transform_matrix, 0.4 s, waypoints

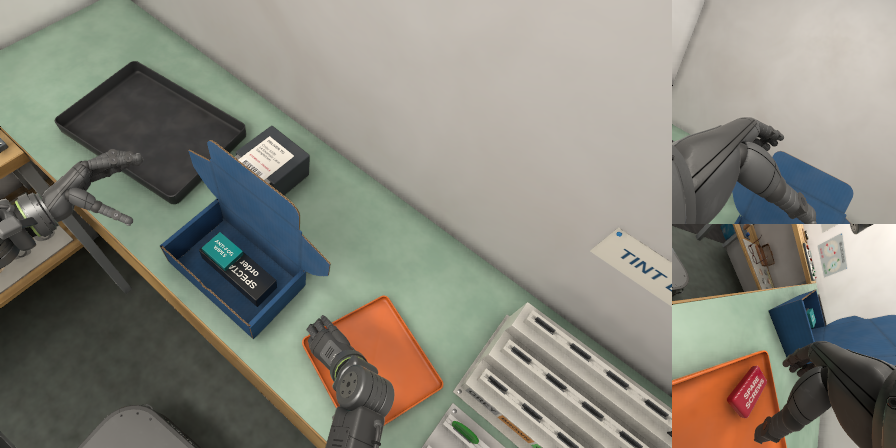R 554 -310 64, 47 0 -88, -1 100 0, 77, tips 12 -6 104, 18 84 105, 4 85 105, -11 86 102, -23 86 87. L 483 52 362, 62 -73 -28, -79 -55 -28, 81, tips 13 10 103, 18 -89 104, 3 -89 105, -11 -90 102, -24 -88 86. Base. Camera 318 -401 981, 44 24 -87, 59 -81 7
right matrix: -0.884 -0.008 0.467 0.554 -0.007 1.000 0.003 -0.310 -0.467 -0.001 -0.884 0.064; gripper: 0.077; thumb: 0.012 -0.006 0.104; index: 0.018 0.084 0.105; middle: 0.004 0.085 0.105; ring: -0.011 0.086 0.102; little: -0.023 0.086 0.087
left matrix: -0.052 -0.785 0.617 0.483 -0.397 -0.551 -0.734 0.052 0.916 -0.283 -0.283 0.362; gripper: 0.081; thumb: 0.013 0.010 0.103; index: 0.018 -0.089 0.104; middle: 0.003 -0.089 0.105; ring: -0.011 -0.090 0.102; little: -0.024 -0.088 0.086
base: 0.000 0.000 0.000

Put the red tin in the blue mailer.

right matrix: -0.884 -0.008 0.467 0.555 -0.007 1.000 0.003 -0.313 -0.467 0.000 -0.884 0.018; gripper: 0.073; thumb: 0.012 -0.003 0.104; index: 0.018 0.082 0.105; middle: 0.004 0.083 0.105; ring: -0.011 0.084 0.102; little: -0.023 0.083 0.089
left matrix: -0.052 -0.785 0.617 0.483 -0.396 -0.551 -0.734 0.052 0.917 -0.283 -0.282 0.362
